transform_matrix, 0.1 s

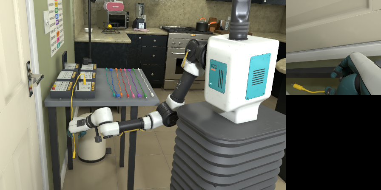R 506 -466 696, -2 -62 -79, 97 -20 13, 11, tips 15 29 124, 15 66 125, 7 44 74, -10 40 66, -22 39 60. Base. Camera 736 671 1338, -43 -83 -34, -90 44 6
matrix: 0.241 0.970 -0.021 0.506 0.761 -0.202 -0.616 -0.466 -0.602 0.132 -0.787 0.696; gripper: 0.011; thumb: 0.015 0.029 0.124; index: 0.015 0.066 0.125; middle: 0.007 0.044 0.074; ring: -0.010 0.040 0.066; little: -0.022 0.039 0.060
base: 0.000 0.000 0.000

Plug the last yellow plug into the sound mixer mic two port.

matrix: 0.251 0.967 -0.038 0.508 0.741 -0.217 -0.636 -0.473 -0.623 0.132 -0.771 0.651; thumb: 0.015 0.029 0.125; index: 0.015 0.067 0.126; middle: 0.006 0.044 0.074; little: -0.021 0.039 0.060
